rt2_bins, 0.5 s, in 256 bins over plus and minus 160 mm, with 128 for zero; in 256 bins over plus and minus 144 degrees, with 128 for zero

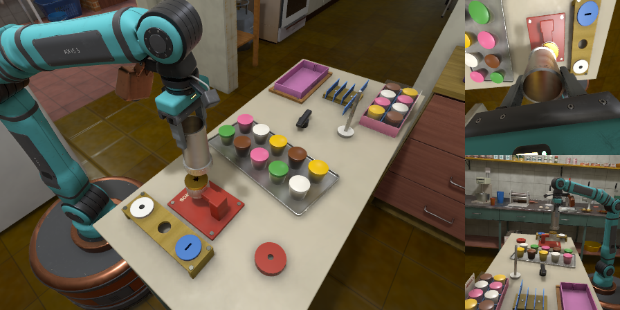R 619 70 247, 0 1 -100, -14 -99 -1, 64. Base. Camera 898 -290 642, -31 61 -73, 91 41 -4

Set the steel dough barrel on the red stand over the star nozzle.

0 128 121 116 128 128 129 117 128 128 128
